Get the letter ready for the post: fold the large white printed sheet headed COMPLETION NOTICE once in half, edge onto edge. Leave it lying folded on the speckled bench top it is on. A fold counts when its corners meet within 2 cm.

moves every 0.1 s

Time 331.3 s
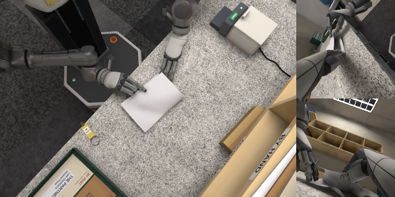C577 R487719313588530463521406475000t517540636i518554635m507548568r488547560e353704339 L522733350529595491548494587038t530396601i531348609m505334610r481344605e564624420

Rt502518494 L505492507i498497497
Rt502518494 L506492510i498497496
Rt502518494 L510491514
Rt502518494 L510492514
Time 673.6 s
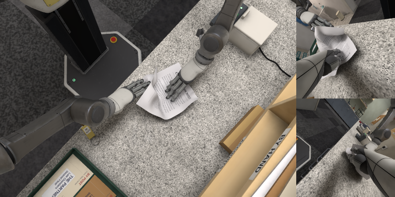C577 R473721298514598487567501575040t530605601i529655605m505666610r481657604e392622243 L536733326528595484584484552039t531395601i529346605m505335610r481344605e561617401

R511512491508484500500 Lm501500500
R513511491508484500500
R514510490508484500500r499498502 Li500500499
R514509491508484500500r499498503
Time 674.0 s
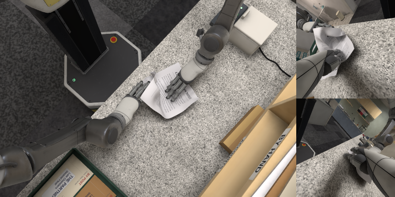C577 R479726295517598505544488589040t530605601i529655605m505666610r482658603e407614244 L536733326528595484584484552039t531395601i529345604m505334610r481344605e561617401

R515508491507484500500m500498501
R516506492506484501500r499497504e546500512
R516505494505483502500r498496504e542507513 Li500500501
R518504496503482502500e542510515
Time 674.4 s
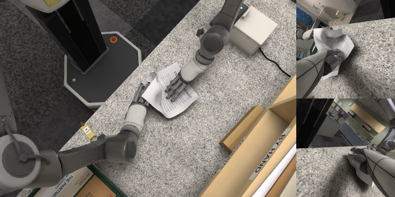C577 R485728292515597519521478595039t530605601i529655605m504666609r481657604e424614248 L536733326528595484584484552039t531395601i529344604m505334610r481344605e561617401

R520503499502481502500m501498502e542514517
R522503501501481502500m501498503e540516519 Li500500499
R522502503500483502500r499497503e534519518 Li500501500
R520501504500487502500m500500501e526518516
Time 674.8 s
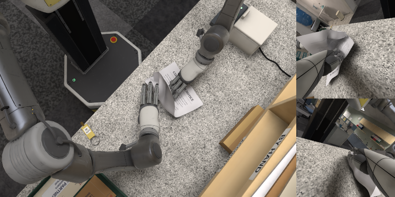C577 R494729293508596525496475597039t530605601i529655605m505664612r479656606e439619254 L536733326528595484584484552039t531395601i529344603m505334610r481344605e561617401

R518500505500491501500m500501499e519518513
R516500505499494501500m500501498r501499502e514517511
R516499506499495500500e511516510 Lm500500501
R515499506499496500500r501500500e511515510 Li500501502
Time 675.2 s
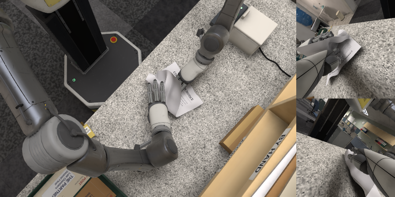C577 R501729295505597526488475596039t530605601i529655605m505665610r480655607e444626259 L536733326528595484584484552040t531395601i529344603m505334610r481344605e562617401

R512498506499496500500r501500500e510513509
R507498504r501500499e506509506
Rr501501499 Lm500501500
Rr500501498 Li500501501m500501500
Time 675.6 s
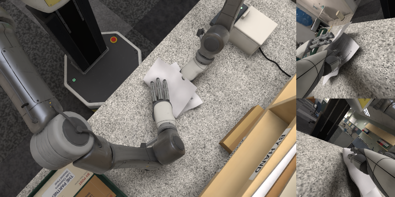C577 R504729296504597525485476596039t530605601i529655605m505665610r481656606e446628261 L536733326528595483584484551039t531395601i529345605m505334611r481344605e562617401

Rr500501499 Lm500500499
Lm500501499
Li500499499m500501499
Lm500501498
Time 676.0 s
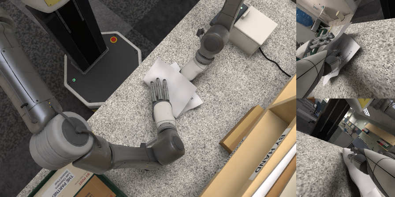C577 R504729296504597525485476596039t530605601i529655605m505665610r481656605e446628261 L536732326527595483584485551039t531395601i529345605m504335612r481344605e562617401

hold
Lm501498494
Lm501498496
Lm501500499
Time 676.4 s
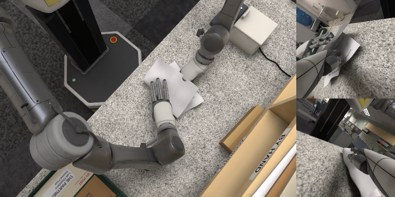C577 R504729296504597525485476596039t530605601i529655605m505665610r481656605e446628261 L536733326528595484584484551040t531395601i529344604m505334607r481344605e561617401

Lm500500502
Li500501501m500501504
hold
Lm500501502
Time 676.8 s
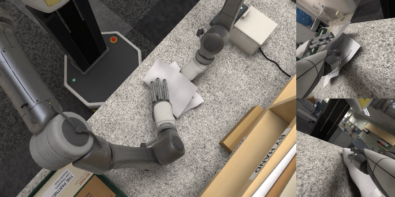C577 R504729296504597525485476596039t530605601i529655605m505665610r481656605e446628261 L536733326528595484584484551039t531395601i529345605m505334609r481344605e561617401

hold
Li501501500
hold
Lm499501501
R500500501498501499500 L500498502
R504501501493503495500 L502495504
R506501502488504492500 L504493507i500499500m500501502
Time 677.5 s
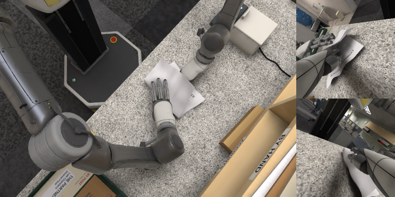C577 R505729296507598521486480597039t530605601i529655605m505665610r481656605e445627260 L537732327528595484584484551039t531395601i529346605m504335610r481344605e562616401

R507500502486504491500 L506491509m500500501
R507500502485504491500 L510490512
R506501502485505492500 L514489516m501500499
R505502501486504493500 L516489519m501498497
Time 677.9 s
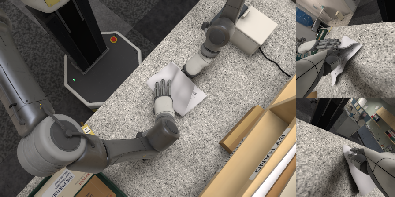C577 R509730295520598499492503600039t530605601i529655605m505665610r481657605e444619258 L541728331528594484584484551039t531395601i529345604m504335611r481344605e563612407

R503504502488503493500 L519489520m500500499
R501505502491502495500 L519489521
L518488521
R499500500499501499500 L518488520
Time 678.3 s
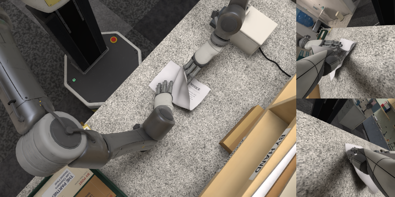C577 R510732295527595486495516599039t530605601i529655605m505665610r481657605e446616258 L549724340528595483584484551039t531395601i529345605m505335610r481344605e565609417

L518488519
R499499500500500500500 L518489520
L518489521
L515491518
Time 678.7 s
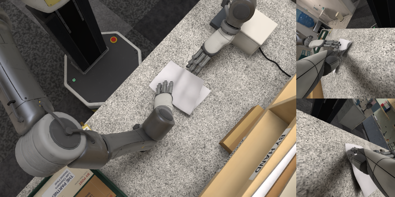C577 R510732295527595486496516599039t530605601i529655605m505665610r481656605e445616258 L557719349528595483584484551039t531395601i529345605m504335610r481344605e565605427

L507494509
hold
hold
hold
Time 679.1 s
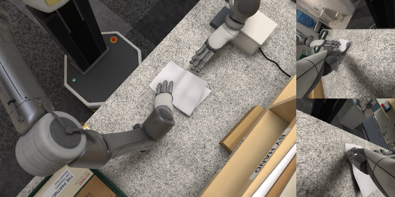C577 R510732295527595486496516599039t530605601i529655605m505665610r481656605e445616258 L559718351528595484584484551039t531395601i529345605m504335610r481344605e565604430

hold
hold
L497499500
hold
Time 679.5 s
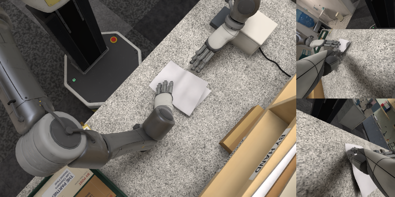C577 R510732295527595486496516599039t530605601i529655605m505665610r481656605e445616258 L559718351528595484584484552039t531395601i529345605m504335610r481344605e565604429

hold
hold
hold
hold
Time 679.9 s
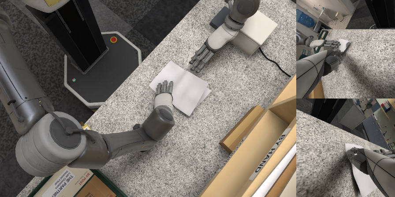C577 R510732295527595486496516599039t530605601i529655605m505665610r481656605e445616258 L559718351528595484584484551039t531395601i529345605m504335610r481344605e565604429

L510489504500498500500
L521480506500495500500
L525478504500494500500
L524482499500494500500
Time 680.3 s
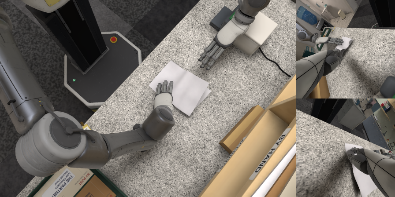C577 R510732295527595486496516599039t530605601i529655605m505665610r481656605e445616258 L567711352529595485581484557039t531395601i529345605m504335610r481344605e565600433

L523487493500493500500
L521490488500493500500
Ri500500499 L521493484500492500500
L523494481500492499500
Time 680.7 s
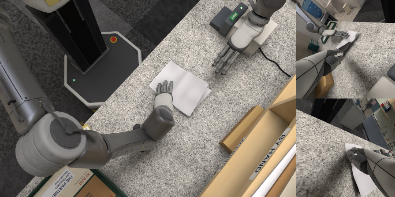C577 R510732295527595486496516599039t530605601i529655604m505665610r481656605e445616258 L578708347530595489574485565039t531395601i529345605m504335610r481344605e565599430

L525496479500492499500
L524497479500492499500
Ri500500501 L515498486
hold
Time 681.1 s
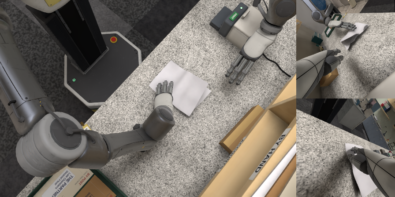C577 R510732295527595486496516599040t530605601i529656604m505665610r481656605e445616258 L586707340531595492568484571039t531395601i529345605m504335610r481344605e565601423

hold
hold
hold
hold
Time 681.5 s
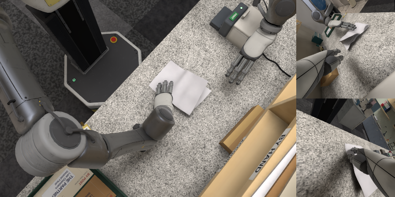C577 R510732295527595486496516599040t530605601i529655604m505665610r481656605e445616258 L586707340531595491568484571039t531395601i529345605m504335610r481344605e565601423

Ri500499501
hold
hold
hold
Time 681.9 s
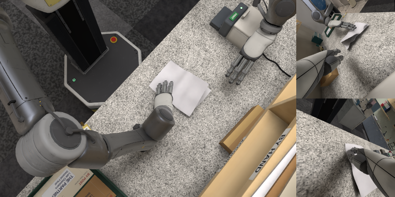C577 R510732295527595486496516599039t530605601i529655605m505665610r481656605e445616258 L586707340531595491568484571039t531395601i529345605m504335610r481344605e565601423

R498497500
R498496500
R499496500
R499496501
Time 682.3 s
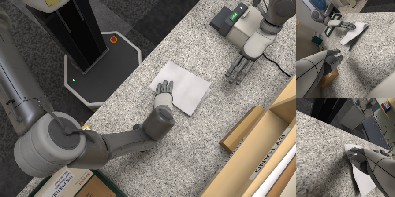C577 R510731295527595486496516599039t530605601i529655605m505665610r481656605e445615258 L586707340531595491568484571039t531395601i529345605m504335610r481344605e565601423

R499495501
R498494500
R498494500
R499494500
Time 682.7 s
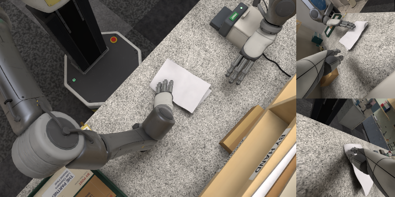C577 R510728295527595486496516599039t530605601i529654605m505665610r481656605e445614258 L586707340531595491568484571039t531395601i529345605m504335610r481344605e565601423

R499493500i500500499
R499493500
R499492500
R498492500i500501500
